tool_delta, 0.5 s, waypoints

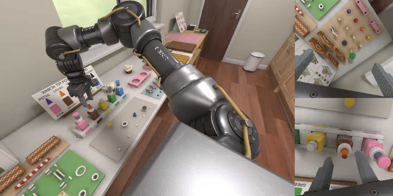R -293 410 433, 0 100 0, -14 0 -99, 41. L -489 222 -112, 0 100 -1, 15 -1 -99, 110. Base. Camera 554, 0 67 75, 100 0 0

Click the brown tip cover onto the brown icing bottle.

R650439528501500502493 L500501500 B500500500
